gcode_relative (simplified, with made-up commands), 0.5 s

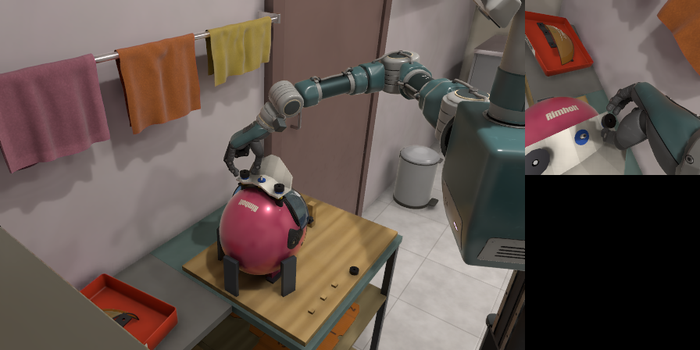R 534 -323 1087, 1 0 -100, 99 16 0, 32, tips 14 23 124, 24 70 125, 6 71 126, -10 40 63, -21 39 57. Base. Camera 330 646 1639, 14 -86 -50, -99 -16 0

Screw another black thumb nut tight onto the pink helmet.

G91 G1 X-0.3 Y-2.5 Z0.6 A-0.4 B0.0 C40.6 S32.0
M100 (ring) 0.0 -0.1 2.8
M100 (little) -0.5 0.1 1.1
